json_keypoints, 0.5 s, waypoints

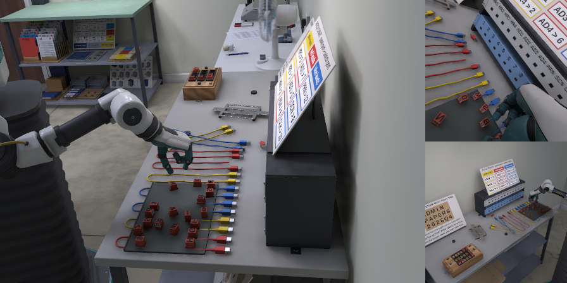R 492 -457 964, 0 1 -100, 99 10 0, 14, tips 15 27 124, 15 68 125, 7 44 74, -10 40 66, -21 39 60. Base. Camera 331 -1428 1570, 23 85 -48, 95 -29 -7
{"arm": {"points": [492.0, -457.6, 1084.1, 475.0, -458.5, 964.1, 509.0, -455.0, 964.2], "thumb": [14.9, 26.5, 124.5], "index": [15.5, 67.6, 125.2], "middle": [6.6, 43.6, 74.0], "ring": [-9.9, 40.0, 65.7], "little": [-21.5, 38.8, 59.6]}, "base": [0.0, 0.0, 0.000]}

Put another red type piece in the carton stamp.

{"arm": {"points": [492.7, -456.2, 1084.3, 475.6, -457.3, 964.3, 509.6, -453.8, 964.3], "thumb": [14.8, 26.6, 124.5], "index": [15.4, 67.4, 125.1], "middle": [6.6, 43.2, 73.8], "ring": [-10.0, 40.0, 65.5], "little": [-20.9, 38.9, 58.7]}, "base": [-16.1, -20.1, -0.042]}
